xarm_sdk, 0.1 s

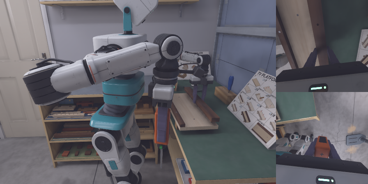R 298 -420 232, -1 0 -100, -2 -100 0, 42. L 462 180 90, -1 1 -100, 96 29 0, 42. Base. Camera 338 -871 542, -23 90 -36, 97 24 -2
right.set_servo_cartesian([297.7, -420.5, 232.1, -180.0, 0.8, -0.9])
right.set_gripper_position(278)
left.set_servo_cartesian([461.9, 179.9, 89.7, -179.8, -0.5, 107.0])
left.set_gripper_position(277)
base.move(0.0, 0.0, 0.0)

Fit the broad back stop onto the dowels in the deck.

right.set_servo_cartesian([297.2, -420.3, 233.5, -180.0, 0.8, -0.9])
right.set_gripper_position(211)
left.set_servo_cartesian([461.5, 179.0, 86.7, -179.8, -0.4, 107.0])
left.set_gripper_position(10)
base.move(-0.1, -0.1, 0.0)
